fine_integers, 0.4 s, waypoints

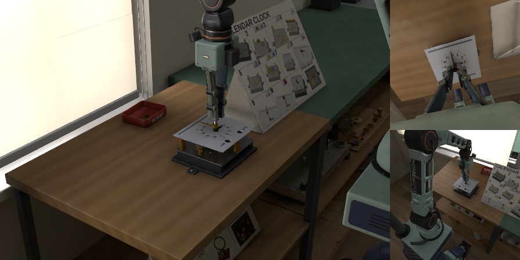R 477 41 124, 0 0 -100, 0 -100 0, 14. Base. Camera -144 1004 671, 51 -72 -46, -82 -58 0
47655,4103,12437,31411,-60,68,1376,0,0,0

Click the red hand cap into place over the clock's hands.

47612,4182,11436,31418,-58,67,0,1,23,0
